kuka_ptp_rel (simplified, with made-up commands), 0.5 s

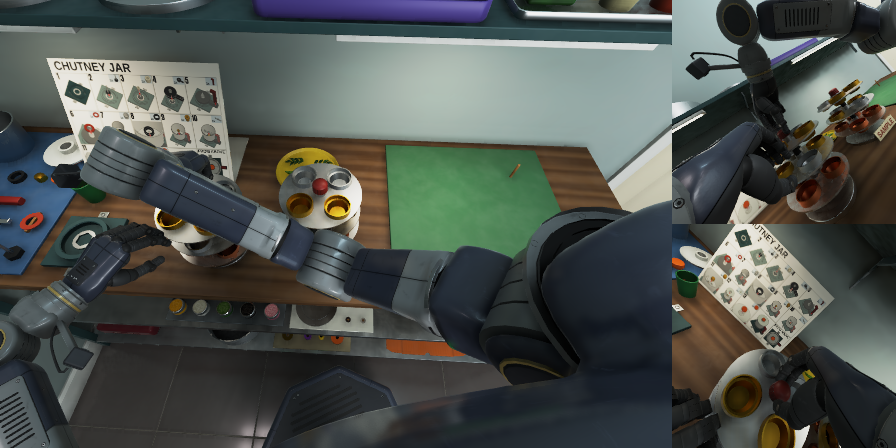R joints -31 53 -21 69 -16 -101 56, 542 97 189, 1 0 -100, 97 -26 0, 22, tips 12 29 124, 25 65 125, 5 66 125, -10 43 56, -22 42 51. L joints 87 18 -68 95 94 -73 -76, 471 184 148, 42 -57 -71, -42 57 -71, 24, tips 15 -27 125, 21 -67 126, 4 -67 126, -12 -67 122, -28 -69 109. Torso joints 648. Base. Head -22 57. Camera 98 -24 656, 50 -21 -84, -38 -92 0

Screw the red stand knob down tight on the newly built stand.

R: PTP_REL {A1 -2.39, A2 2.33, A3 0.85, A4 -4.80, A5 -3.13, A6 -3.21, A7 8.18}
R: GRIP(7.1)
R: SET_thumb({thumb_x 1.4, thumb_y 0.3, thumb_z -0.1})
R: SET_index({index_x -0.4, index_y -1.1, index_z -0.1})
L: PTP_REL {A1 0.04, A2 -0.07, A3 -0.04, A4 0.10, A5 -0.09, A6 0.00, A7 0.05}
L: GRIP(24.7)
